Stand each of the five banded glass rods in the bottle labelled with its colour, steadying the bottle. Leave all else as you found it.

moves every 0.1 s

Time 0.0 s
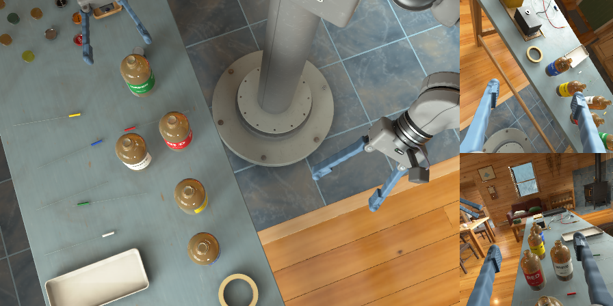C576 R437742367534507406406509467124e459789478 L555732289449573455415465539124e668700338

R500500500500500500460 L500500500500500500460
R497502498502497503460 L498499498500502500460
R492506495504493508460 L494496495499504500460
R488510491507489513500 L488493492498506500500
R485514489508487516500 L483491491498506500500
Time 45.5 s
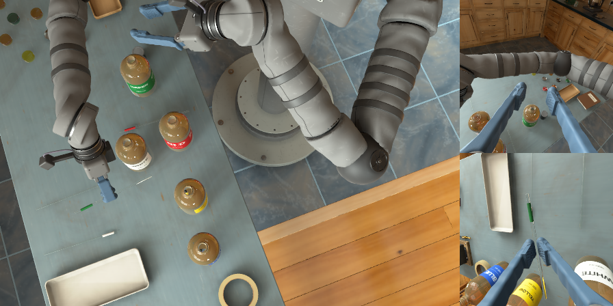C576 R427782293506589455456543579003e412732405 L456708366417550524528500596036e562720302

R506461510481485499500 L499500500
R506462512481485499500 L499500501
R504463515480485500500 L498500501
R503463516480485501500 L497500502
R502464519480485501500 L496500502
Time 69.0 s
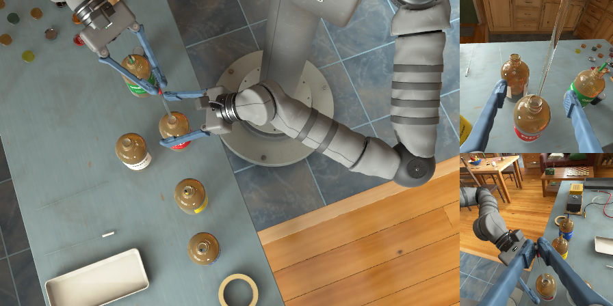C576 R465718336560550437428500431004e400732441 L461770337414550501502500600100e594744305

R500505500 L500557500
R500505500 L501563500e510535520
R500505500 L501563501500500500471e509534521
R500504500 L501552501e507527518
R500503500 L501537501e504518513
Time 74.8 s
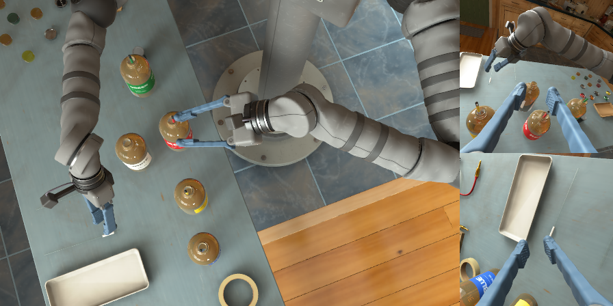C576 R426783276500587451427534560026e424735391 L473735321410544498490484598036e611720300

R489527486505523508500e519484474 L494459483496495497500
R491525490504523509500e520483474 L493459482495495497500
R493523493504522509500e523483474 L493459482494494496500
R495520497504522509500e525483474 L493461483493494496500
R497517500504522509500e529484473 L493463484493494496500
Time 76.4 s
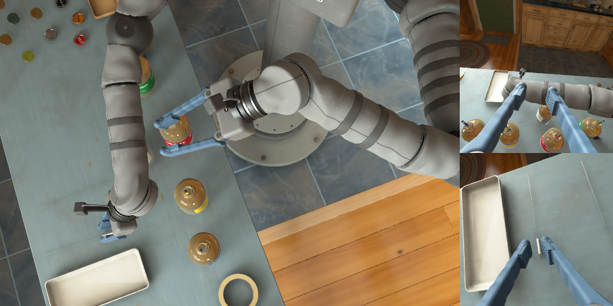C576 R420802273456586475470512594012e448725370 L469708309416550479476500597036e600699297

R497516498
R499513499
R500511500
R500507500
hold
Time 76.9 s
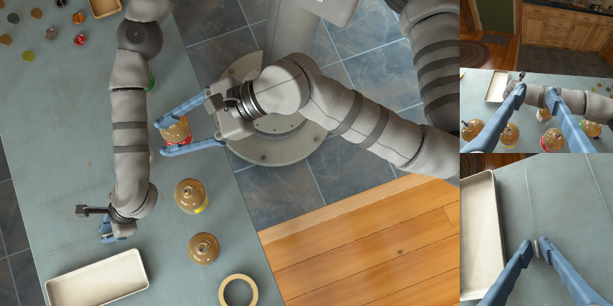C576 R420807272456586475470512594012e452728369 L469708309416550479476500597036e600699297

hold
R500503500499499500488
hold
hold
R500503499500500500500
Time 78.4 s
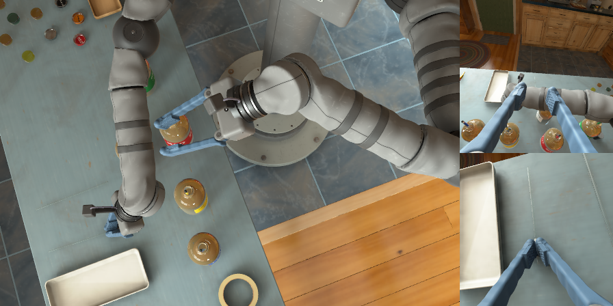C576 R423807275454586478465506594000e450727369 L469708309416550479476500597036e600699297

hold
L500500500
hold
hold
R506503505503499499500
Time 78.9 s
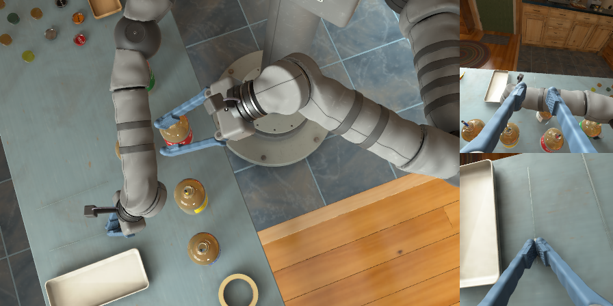C576 R423807275454586479465504594000e451727369 L469708309416550479476500597036e600699297

R511504510505498498500
R518504515506496495500
R522505520506495492500
R526504524506494489500
R529504526507494487500
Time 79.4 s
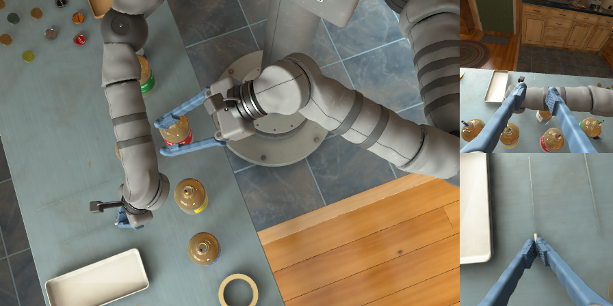C576 R431808282463591483459501591000e444725372 L469708309416550479476500597036e600699297

R531504527507494487500
R531504527507494486500
R530504527507495487500
R527503525507495488500
R524501521506496489500
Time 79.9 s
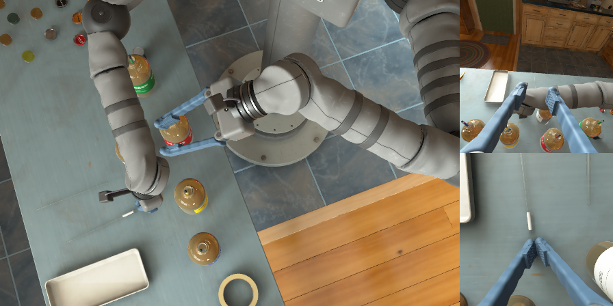C576 R442809292479597489453500588000e435723377 L469708309416550479476500597036e600699297

R519500516505497491500
R510500510
R505500505
hold
hold
hold
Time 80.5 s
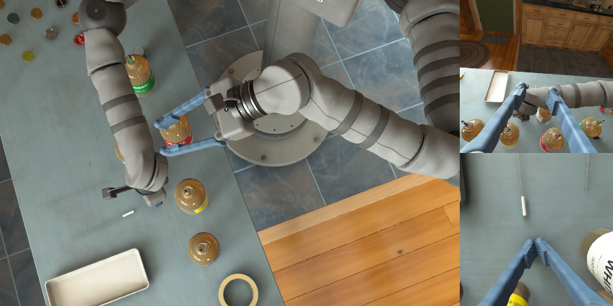C576 R447809296487599492450500587000e433723379 L469708309416550479476500597036e600699297

R496494497500500500512
R491489494500501500500
R480485486499503500500
R470487480499504499500
R464492476499505499500
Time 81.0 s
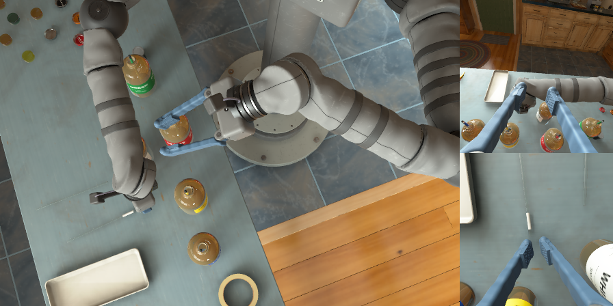C576 R440805291488599492453501588012e434721377 L469708309416550479476500597036e600699297

R465499476499505499500
R474505482
R484510488
R492512495
R497513498
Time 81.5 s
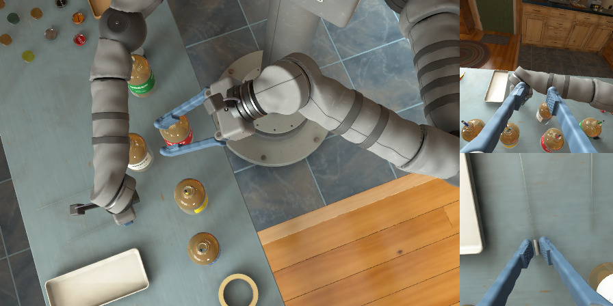C576 R432807285489599492457502590012e444724372 L469708309416550479476500597036e600699297

R499511499
R500508500
R500504500
R500504500500501500494
hold
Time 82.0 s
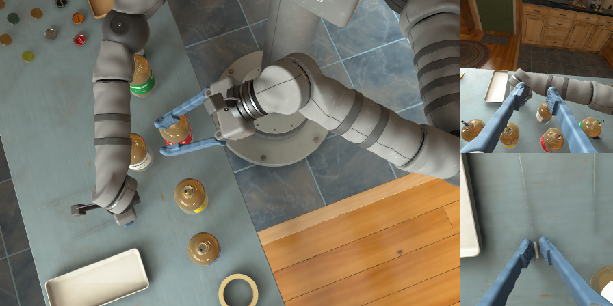C576 R431809285488599492457502590012e445725371 L469708309416550479476500597036e600699297

hold
hold
hold
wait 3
R501501499
R501500500
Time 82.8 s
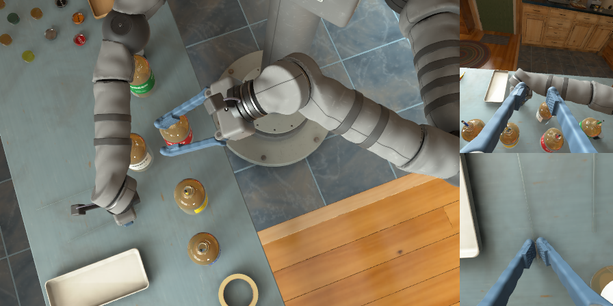C576 R431809285488599492457502590003e445725371 L469708309416550479476500597036e600699297

R505499502500499501500
R510499507
R518499513
R524500519501499500500
R528500523
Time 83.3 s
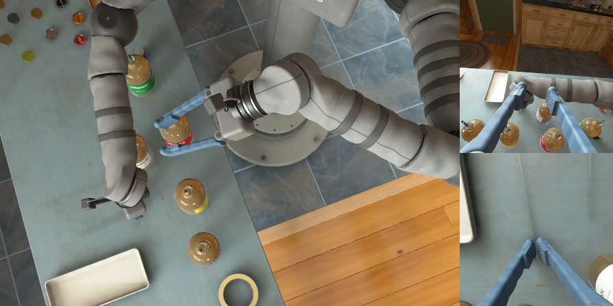C576 R436809289487599492456501590002e439724375 L469708309416550479476500597036e600699297

R529500523
R525500520501499500500
R520501515501499500514
R511502509
hold
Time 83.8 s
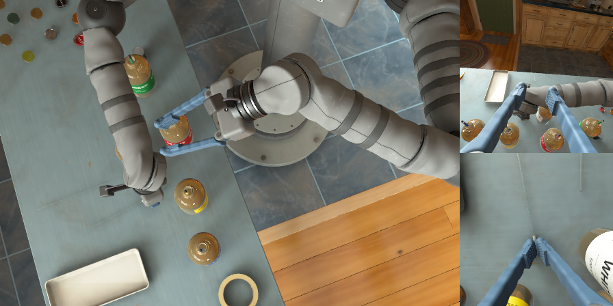C576 R446809297486599492455501589002e432723379 L469708309416550479476500597036e600699297

R502502502501500499500
hold
hold
R499500501501500500510
R499494500
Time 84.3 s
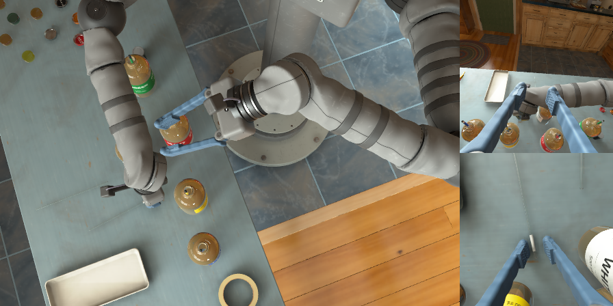C576 R446809297487599494455500589025e432723379 L469708309416550479476500597036e600699297

R497489500
R490485495500500499500
R481485491
R470485486501500498500
R464485482501500497500
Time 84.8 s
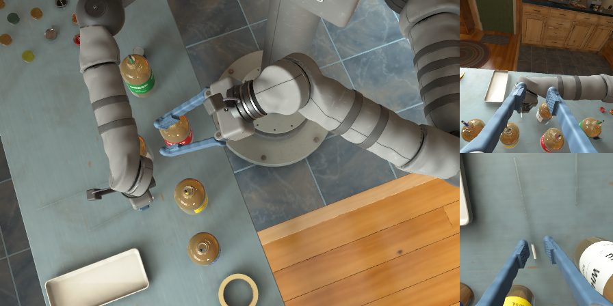C576 R439803294488599495455500589026e433720378 L469708309416550479476500597036e600699297

R466485482
R471488486500500498500
R483492492
R491497496500500500500
hold
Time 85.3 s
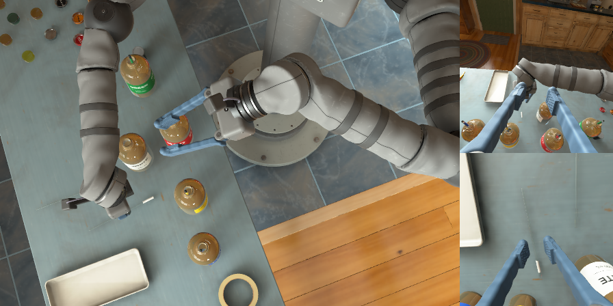C576 R430799289491599495455500589026e438718374 L469708309416550479476500597036e600699297

hold
R500500500
hold
R498505497500499501487
R496515492499498502500
R496522490499497502500
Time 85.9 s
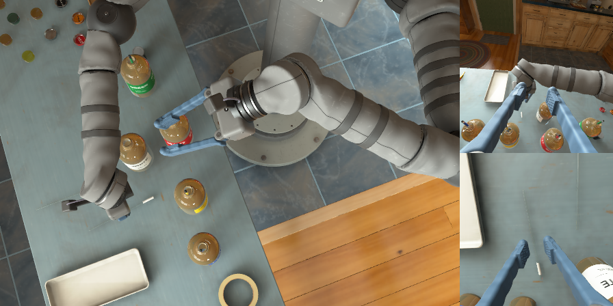C576 R430800288490599495454500589026e440719373 L469708309416550479476500597036e600699297

R497522492499498502500
R498518496
R499515499
R499512500
R500509500
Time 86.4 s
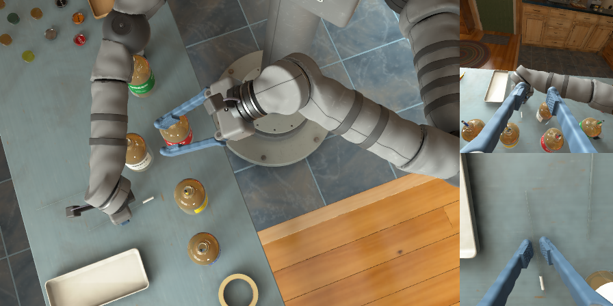C576 R429808286489599494453500588013e446724371 L469708309416550479476500597036e600699297

R500506499
hold
R500504499500500500494
hold
hold
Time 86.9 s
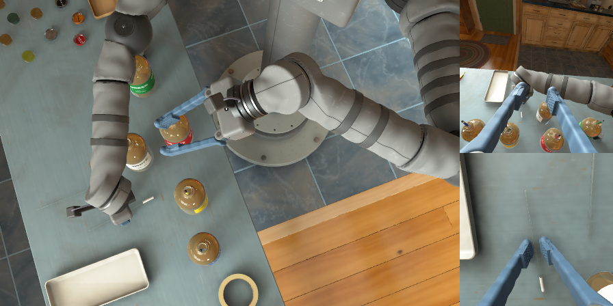C576 R429809286489599494453500588012e447725371 L469708309416550479476500597036e600699297

hold
hold
R500503500500500500497
R500503500500500500497
hold
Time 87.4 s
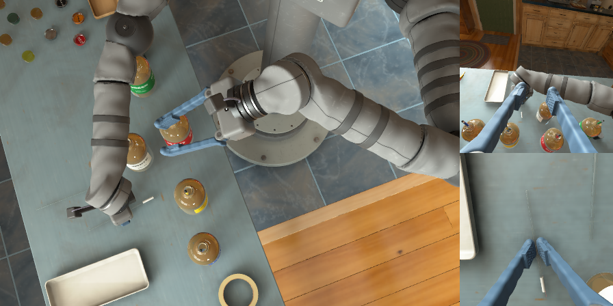C576 R429809286489599494452500588002e447725370 L469708309416550479476500597036e600699297

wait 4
R500498501 L498500501500501500500
R500493502500500499500 L496500502
R502485506499502494500 L494500503500502500500
R504477512499505488506 L493500505500502500500
R505471517498507483500 L492500505500503499500
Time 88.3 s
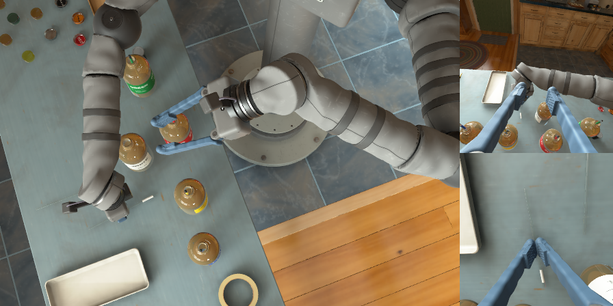C576 R430804288496600493455504589000e441723373 L467708310415550481478500598036e599699297

R506468520498508480500 L492500506
R505471517499507482500 L493500505500502500500
R504481511500505488500 L495501503
L498501501500501500500
hold
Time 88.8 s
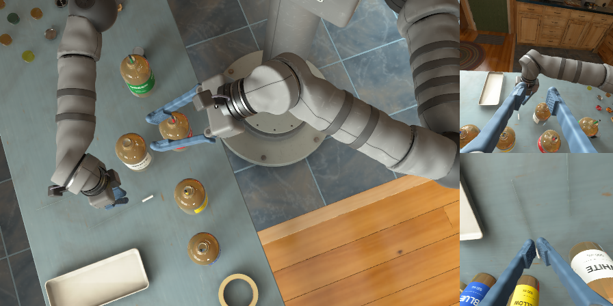C576 R431796293514599492464512592003e429719381 L465708311415550483480500598036e596699297

hold
hold
R499504497500498503510
R498509494501497507500
R497516489502495512500
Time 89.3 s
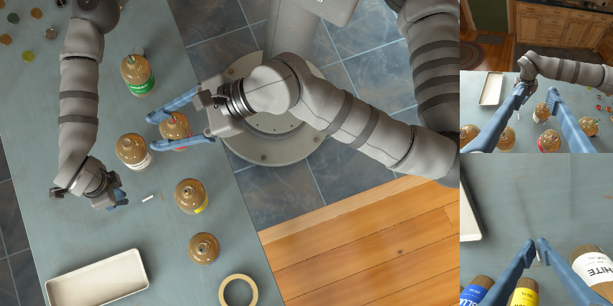C576 R431797293512599492462511592003e430719380 L465708311415551483481500598036e596699297

R496519486502493515500
R496519486502493515500
R496517488502494514500
R497516492501496510500
R499516496
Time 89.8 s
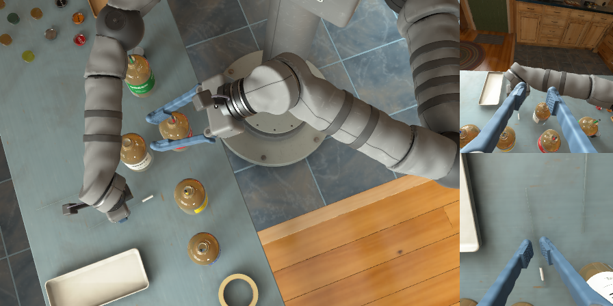C576 R430805288492600496453500588013e443722372 L465708311415551483481500598036e596699297

R499515498
R499514499
R500511499
R500508500
hold
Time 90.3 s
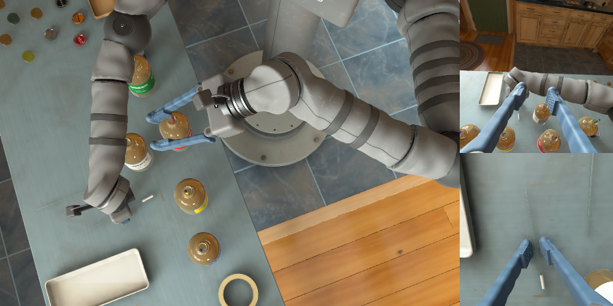C576 R429809287491600495453500588012e446725371 L465708311415551483481500598036e596699297

hold
R500504500500500500494
hold
hold
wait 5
R500501500
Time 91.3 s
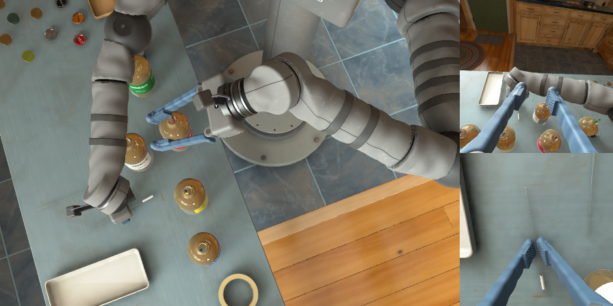C576 R429809287491600495453500588004e446725371 L465708311415551483481500598036e596699297

R500499500
R500496500 L498500501500501500500
R501492501500501499500 L496500502501501500500
R502485506500503494500 L495500502501502500500
R504478513499505488500 L494500503501502501500
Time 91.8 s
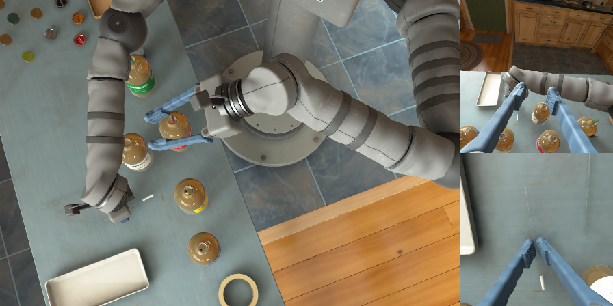C576 R430806288494600496454501589003e444723372 L464708312415551485482499598036e595699297

R505471519499506483500 L493500504501502501500
R507466522499507480500 L492500505501502500500
R507463523499508479500 L492499505501502500500
R507463523500508478500 L492500505500502500500
R506461523500508478500 L491500505500502500500
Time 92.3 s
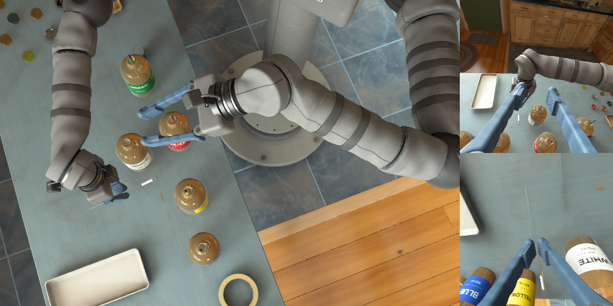C576 R432792297521598493466514593003e426718383 L460708314414550488485498599036e593699296

R507460522500508477500 L490500506500503500500
R506459522500508477500 L490500506501503500500
R505459522500508477500 L489500507501503501500
R504459521501508478500 L489500507500503501500
R504459520501507478500 L488500508500503501500
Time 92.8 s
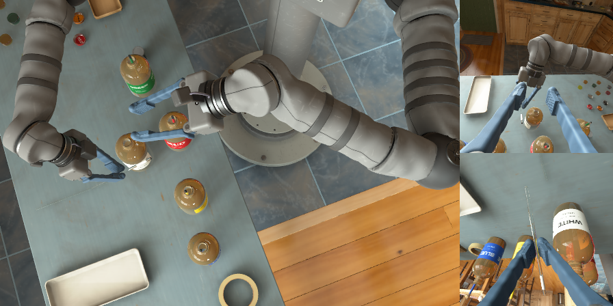C576 R434775306550586490484521596003e415716395 L456708316414550492489498599036e589700296

R504459519501507478500 L488500508500503500500
R504459518501507478500 L488501507500503500500
R503460518501507478500 L488501507500503500500
R503460517502507478500 L488500507499503500500
R502462516502507478500 L488500506499503500500
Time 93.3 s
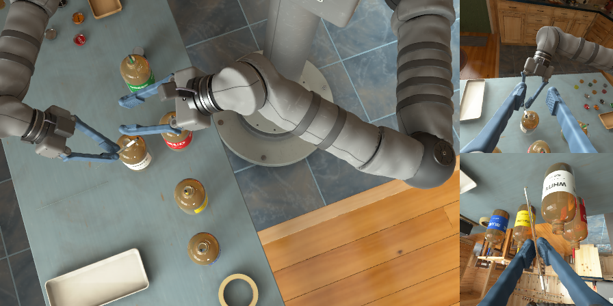C576 R435759313570569485499522598003e409717404 L451709319413550495493498600036e583700297

R503462515502507477500 L489500506499503500500
R503464514502507477500 L490500506500503500500
R503466512502507478500 L491500505500503500500
R503468511503506478500 L492500505500503500500
R504470510503506478500 L492500505499503500500
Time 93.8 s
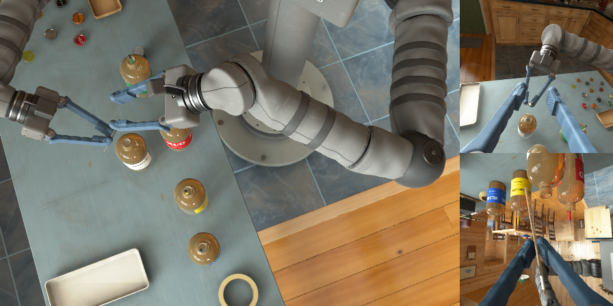C576 R437743319588542478517515597003e405720412 L446709322413550499498498600036e579700297

R504472509503505477500 L493500504
R504475508503505477500 L493500502499502500500
R505478507504505477500 L494500502499502500500
R505482506504505479500 L495500502499502500500
R503489504503503485500 L496500502
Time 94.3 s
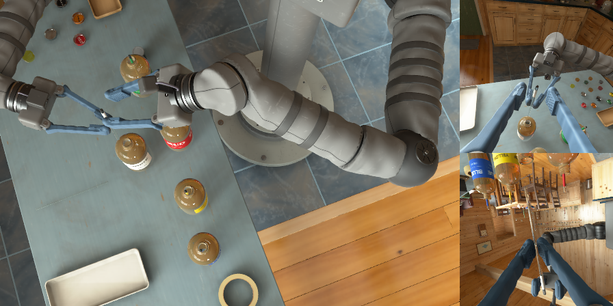C576 R438733322595514473527502596003e404728418 L444709323414550501501500600036e576700298

R502494502 L498500501500501500500
hold
R501499500500500499500
R500500500
hold
L495502500
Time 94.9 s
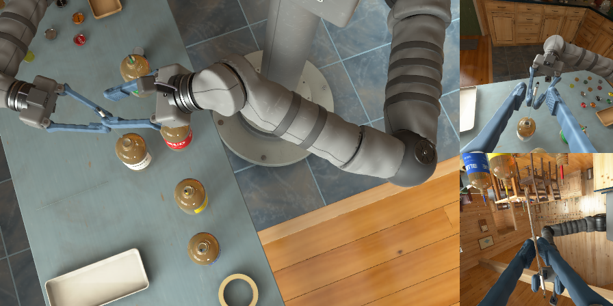C576 R439732323596510472528500596003e405730419 L443709323414550502502500600036e576700298

L486507499501500500500
L481511499
L482510500
L488507500501500500500
hold
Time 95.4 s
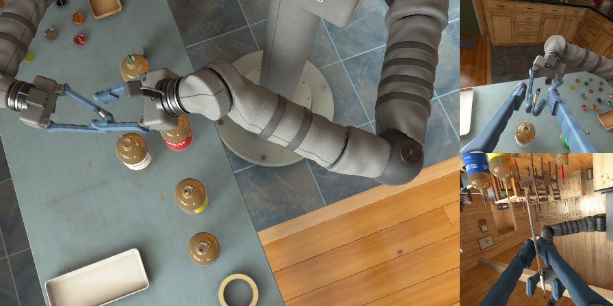C576 R439732323596510472528500596003e405730419 L437712323414550503502499600036e571702299

hold
hold
L500500500500500500464
hold
hold
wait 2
